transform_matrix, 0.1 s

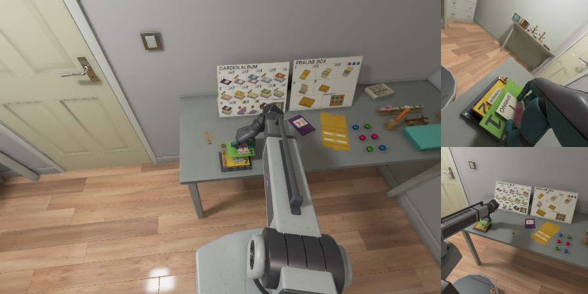R 555 -15 68, -4 0 -100, -1 100 0, 20, tips 17 20 106, 16 77 105, 7 33 70, -8 28 64, -17 31 57. Base. Camera 25 162 864, 57 -7 -82, -12 -99 0
matrix: -0.999 -0.009 -0.041 0.555 -0.009 1.000 -0.001 -0.015 0.041 -0.001 -0.999 0.068; gripper: 0.020; thumb: 0.017 0.020 0.106; index: 0.016 0.077 0.105; middle: 0.007 0.033 0.070; ring: -0.008 0.028 0.064; little: -0.017 0.031 0.057
base: 0.000 0.000 0.000

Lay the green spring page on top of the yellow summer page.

matrix: -0.999 0.021 -0.046 0.554 0.021 1.000 0.008 0.006 0.046 0.007 -0.999 0.068; gripper: 0.005; thumb: 0.017 0.028 0.103; index: 0.018 0.067 0.102; middle: 0.007 0.032 0.070; ring: -0.008 0.029 0.063; little: -0.016 0.031 0.058
